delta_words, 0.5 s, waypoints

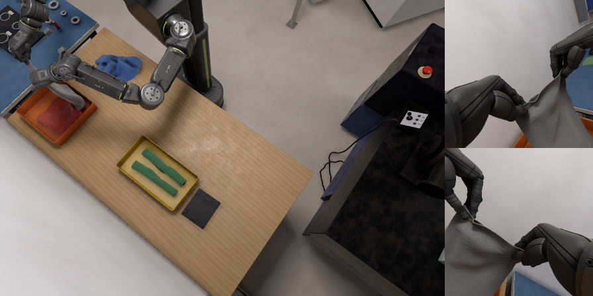R -792 969 654, -19 90 -40, -63 -42 -65, 0, tips 12 37 104, 19 44 106, 3 41 106, -11 38 102, -23 40 92. L -713 962 562, -50 85 16, 84 42 35, 0, tips 14 -31 105, 17 -43 106, 4 -40 106, -10 -38 102, -23 -70 92. Base. Camera 2095, 0 96 28, 100 0 0

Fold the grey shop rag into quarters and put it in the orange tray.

R left 43 down 30 near 50 tipnear 2 ccw 6 tipleft 1t507537476i496476487m502488492r500500500l500500500 L left 30 down 34 near 38 tipnear 1 ccw 6 tipleft 1t504463477i498523488m501512493r500500500 B500500500
